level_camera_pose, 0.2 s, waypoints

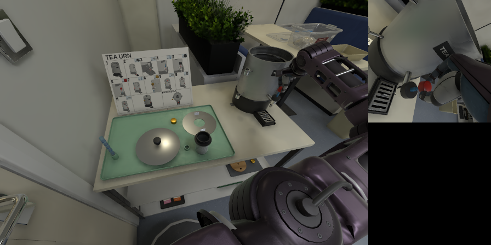R 417 342 509, 23 97 -2, 13 -1 99, 8, tips 12 25 104, 13 55 105, 6 37 52, -9 35 47, -18 35 43. Base. Head -37 48. Camera 532, 0 74 67, 100 0 0
R604585377523597498513499599008t500500500i500500500m500500500r500500500l500500500 B500500500 E500500

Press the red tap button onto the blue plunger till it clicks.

R604584377523597498513499599000t502509498i501492498 E501500
